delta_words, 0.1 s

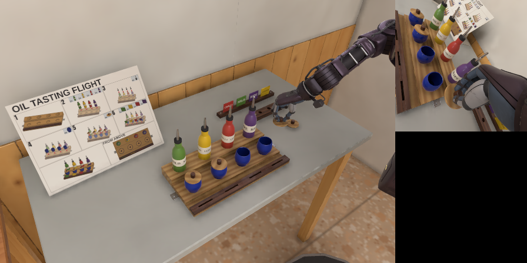R 288 627 778, 0 100 1, -94 0 33, 7, tips 12 30 104, 19 49 105, 5 50 105, -9 36 47, -18 35 43. Base. Camera 766, 0 66 75, 100 0 0

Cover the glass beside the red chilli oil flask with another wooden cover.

R left 34 down 4 near 45 cw 1 close 7t501514495i499493498m500493497r500500500l500500500 B500500500
